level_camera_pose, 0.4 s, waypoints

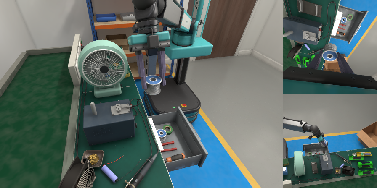R 46 327 455, 14 91 -38, 94 0 33, 60. Camera 812, 1 64 77, 100 -1 0
R511582364514591462594500533060

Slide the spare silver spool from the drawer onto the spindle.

R473582354498591459600500496050
